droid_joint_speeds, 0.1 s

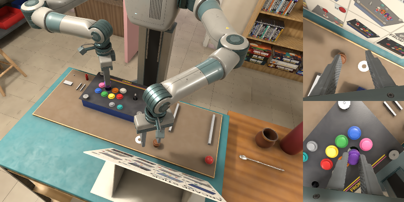R joints 83 24 -82 112 -94 97 -39, 528 -51 126, 0 0 -100, -80 -59 0, 23. L joints 92 30 -98 69 -86 84 -106, 747 246 111, 0 0 -100, 59 -81 0, 52. Torso joints 710. Base. Camera 1128 320 825, -62 -15 -77, -32 94 8

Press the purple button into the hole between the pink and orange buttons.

[0.00, 0.00, 0.00, 0.00, 0.00, 0.00, 0.00, 1.00, 0.00, 0.00, 0.00, 0.00, 0.00, 0.00, 0.00, 0.60, 0.000, 0.000, 0.000, 0.00]
